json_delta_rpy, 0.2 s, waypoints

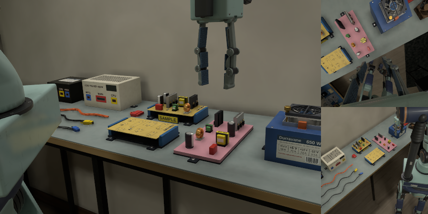R 426 231 214, -1 -1 -100, 64 -77 0, 57. Base. Camera 266 -428 350, 5 96 -28, 100 -7 -5

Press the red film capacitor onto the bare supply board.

{"arm": {"position": {"x": 2.4, "y": 33.9, "z": -55.0}, "rotation": {"roll": 0.7, "pitch": -0.1, "yaw": 11.5}, "grip": 0.20}, "base": {"forward": -0.1, "left": 0.0, "turn_left": 0.0}}
